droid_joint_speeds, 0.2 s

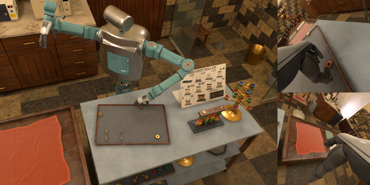R joints 123 58 -54 93 84 -115 31, 445 -363 1315, 0 0 -100, 100 0 0, 96, tips 15 -12 123, 21 106 124, 4 106 125. L joints 93 85 -121 125 88 -27 -31, 341 287 830, 0 0 -100, -48 88 0, 21, tips 17 -22 107, 17 -72 108, 6 -44 74. Torso joints 289. Base. Camera 1449 569 2281, -64 -18 -75, -35 94 7

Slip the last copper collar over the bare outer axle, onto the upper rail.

[0.00, 0.00, 0.00, 0.00, 0.00, 0.00, 0.00, 0.00, 0.000, 0.000, 0.000, 0.000, 0.000, 0.000, 0.000, 0.000, 0.000, 0.01, 0.00, 0.01, -0.01, 0.04, -0.02, -0.03, 0.78, 0.000, 0.000, 0.000, 0.000, 0.000, 0.000, 0.000, 0.000, 0.000, 0.000, 0.000, 0.000, 0.00]
